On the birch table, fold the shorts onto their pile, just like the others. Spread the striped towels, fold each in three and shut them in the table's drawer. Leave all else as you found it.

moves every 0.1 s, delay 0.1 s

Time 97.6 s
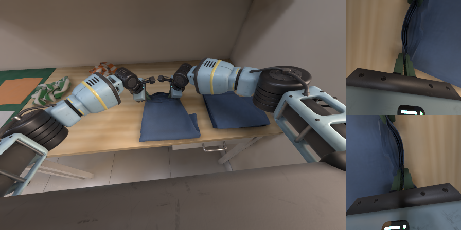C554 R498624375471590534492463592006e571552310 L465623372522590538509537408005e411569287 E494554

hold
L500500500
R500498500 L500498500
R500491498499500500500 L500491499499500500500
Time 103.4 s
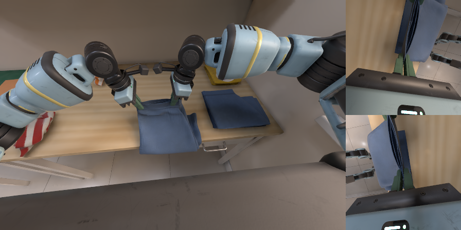C554 R501595335474597501485495599006e587534308 L468594330525596509516505401005e394559281 E494554

R498519515499500500500 L498519514
R498519514498500500500 L499519513499500500500
R498520513498500500500 L499520513498500500500
R498520512e491509502 L499520512498500500500
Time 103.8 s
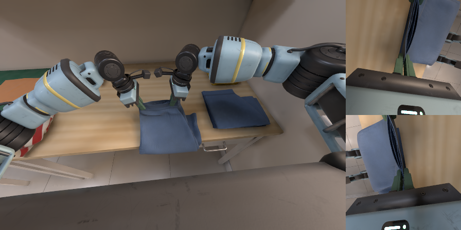C554 R500604341474597498484498599006e583540309 L467603336525597507516503401005e397563282 E494554

R498519512499500500500 L499520511498500499500
R499518511498500500500 L498519510498500499500
R499518509498500500500 L499518509498500500500
R499517509497500500500 L499517508497500500500
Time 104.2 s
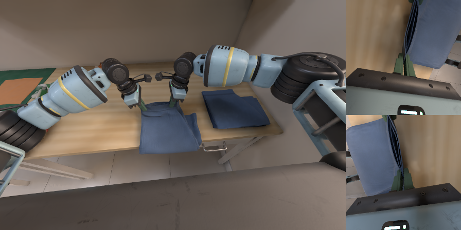C554 R500613346474597496484500599006e579545310 L467611341526597503515500401005e401566283 E494554

R499516508497500500500 L499516508497500499500
R499516507497500499500 L500516508497500499500
R499515507497500499500 L500515507497499500500
R499515507497500500500 L500515506496499500500
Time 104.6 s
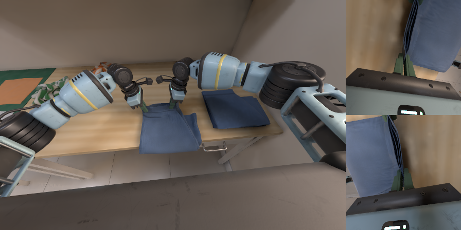C554 R499619349475597491484505599006e575549310 L467618344526596499515495401005e404568284 E494554

R499513506497500500500 L499514505496500499500
R499511504497500499500 L499511504
R499508503498500499500 L500508503498500500500
R500504502
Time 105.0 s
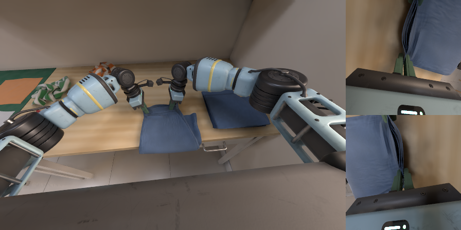C554 R499625351476596486484510598006e569554310 L466624346527596495516490402005e409570286 E494554

hold
hold
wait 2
R500500501500500500505 L500500501500500500510
R500500503500500500512 L500500503500500500513
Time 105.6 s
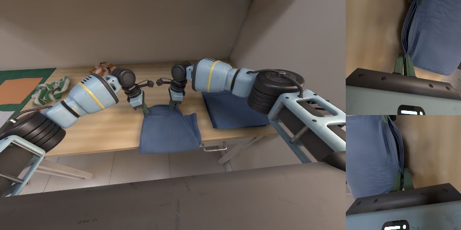C554 R499625351476596486484510598006e568554310 L466624347527596494516490402005e409570286 E494554

R499500504 L500500504501500500500
R499500505501500501511 L500499505501500500511
R499499506 L499499506501500500500
R500499507501501500512 L499500506501500500512
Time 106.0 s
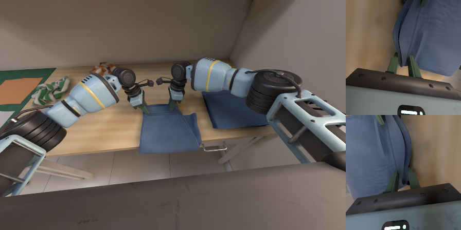C554 R499625353476596487484509598030e567554310 L466624348527596495516491402030e410570286 E494554

R499500506501500500500e494496501 L499500507501500500500
R499500507501500500510 L499500507501500500511
R499500508501500500500 L500500507
R499500507501500500500 L500501508501500500500
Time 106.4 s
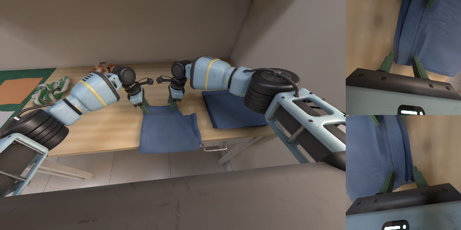C554 R498625356476596488485508598052e565553310 L466624351527596497516492402053e411569287 E494554

R499500509503500500500 L499500510503500501500
R499501511504500501504 L498501511504500501503
R499501512503500501500 L499501511503500500500
R499502511503500500500 L499501511503500500500
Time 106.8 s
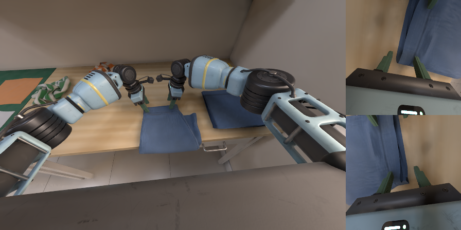C554 R498625360475596492484504599056e563554310 L465624355526597500515496401056e413569288 E494554

R499500508504500500500 L500500509504500501500e500496501
R500497505505500501503 L500498505505500501503e495496500
R500490503506500501500 L499490502506500501500
R500483501507500501503 L499482501507500501503
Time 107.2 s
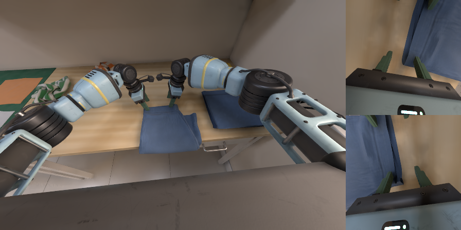C554 R498625364474597497484499599059e562554310 L465624359525597505515501401059e414567289 E494554

R500478500507500501500 L500479500507500501500
R501477499507500501503 L500478499507500501503
R501478494508500501500e521481500 L500478494508500501500
R501479487509500502504e525479499 L501478488509500501504
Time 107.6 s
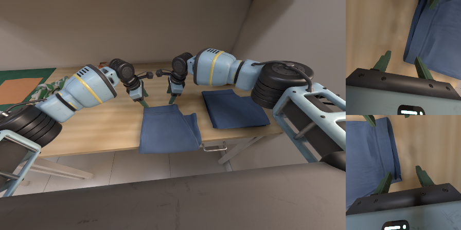C554 R498615364473596509484486598065e572546311 L465614359523596517515514402065e406564287 E494554

R502478480509500502500 L502478481509500501500
R503478476508500501500 L502478477508500501500
R503481478507500501500 L502481478507500501500
R502486482505500501500 L502486483505500501500
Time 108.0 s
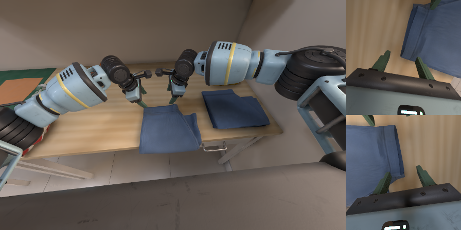C554 R498605355470593522485472595069e583538309 L466604350522593530515528405069e397563282 E494554

R501494490 L501493490
hold
R500501500500500500500 L500501500500500500500
R500500500
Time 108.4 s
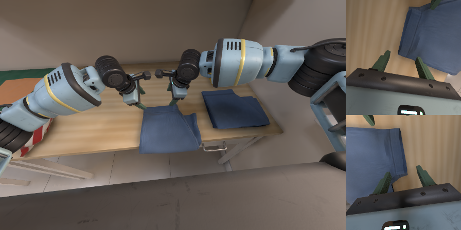C554 R499603352470592525485469594069e585536309 L466601346521592533515531406069e395562281 E494554

L500500500
B499500500
B491498500
B478494501
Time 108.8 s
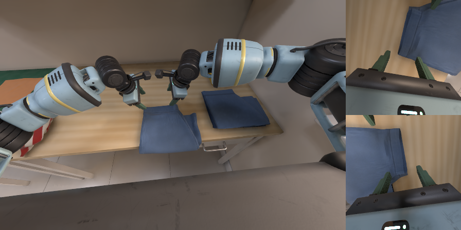C554 R499603351470592526485469594069e585536309 L466601346521592533515531406069e395562281 E494554

B470492501
B473493501
B486496500
hold
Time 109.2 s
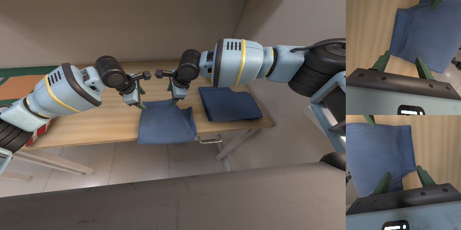C554 R499602352469592526485468594069e584537311 L466601347521592534515532406069e394562284 E494554

hold
hold
hold
hold
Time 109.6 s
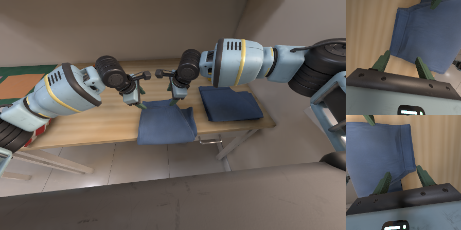C554 R499603351470592526485469594069e585536309 L466601346521592533515531406069e395562281 E494554

hold
L500501501
hold
hold
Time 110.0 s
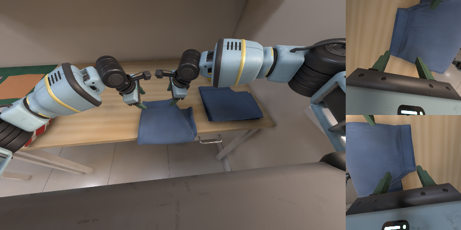C554 R499603351470592526485469594069e585536309 L466601346521592533515531406069e395562281 E494554

R503501489500501498500 L501501490500501499500
R507503478501502496500 L502502479
R509504469501504494500 L502503470500502498500
R511505462501505492497 L503505464500503497497
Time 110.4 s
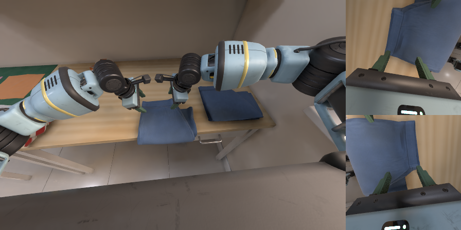C554 R501604345474593527486469594069e587535308 L467602340522592533514531406069e393563279 E494554

R512507461501504491500e497491500 L504507462500503497500
R511508463501504491500e493492501 L504507464500503497500
R510508465501505491500e489495502 L504508466500503497500
R509509467501505492500e488495502 L504509468501503497500
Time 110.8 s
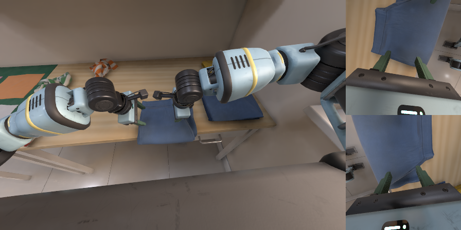C554 R506606326490595531489468594066e585531308 L469605322529590533511531406066e385567271 E494554

R508510470504503494500e489499502 L504510470505502499500
R505510472509502497500 L504511472509501500500
R505513473511501499500 L504513473511500501500
R504514474512500501500 L503513475512500501500
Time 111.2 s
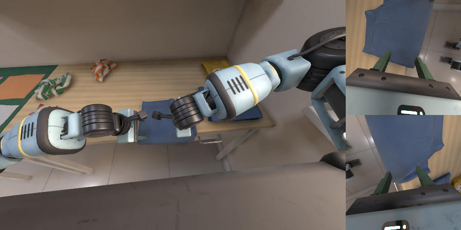C554 R508611315496592540491460591066e581532309 L471610311530586541509540409066e382571266 E494554

R504515478513500501500 L503514478513500501500
R503515482514500501500 L503514482514500501500
R501515489514500502500 L502514489514500501500
R501515494514500502500 L501514495514500501500
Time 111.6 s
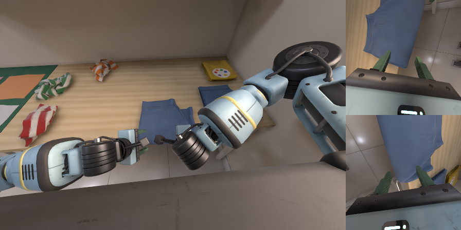C554 R510618306494582558492442581066e574539311 L472616302529577557508558419066e381579258 E494554

R501515498514500501500e478519501 L501515499515500501500
R500515500515500501500e476520499 L501515500515500502500e502516486
R500515502515500501500e477523497 L500515501515499502500e503515486
R500515502514500501500e479524496 L500515502515499501500e503514485
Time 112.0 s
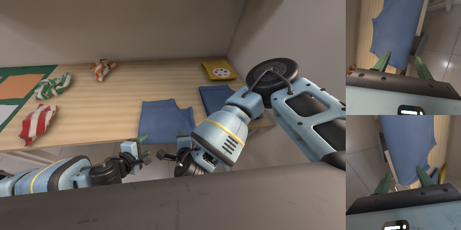C554 R510624305492566574493425566066e565549311 L472623301527563573506574433066e381587251 E494554

R500514501512500501500e483521496 L500513501513500501500
R500510501509500501500 L500509501510500501500
R500505500505500501500
hold
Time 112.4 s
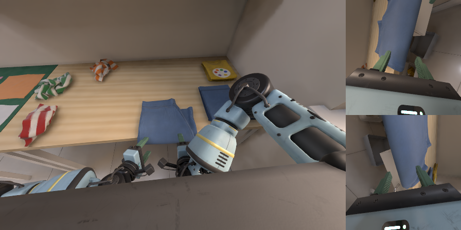C554 R510629305491553584495415553066e557558309 L472628301526550583505585447066e383592245 E494554

hold
L500500500
hold
Re513513498
Re527526495
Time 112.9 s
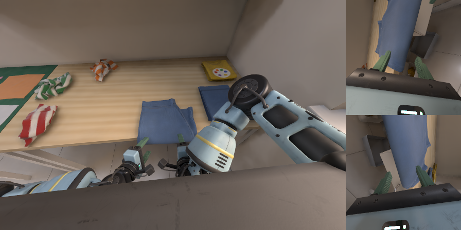C554 R510629305491553584495415553066e557558309 L472628301526550583505585447066e383592246 E494554

Re531531492
Re529531489
Re527531487
R499500500e525531484
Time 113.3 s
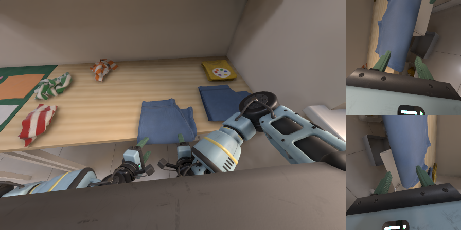C554 R510629305491553584495415553066e569570305 L472628301526550583505585447066e383592245 E494554

Re524530481
Re522529479
Re520529478
Re518529476
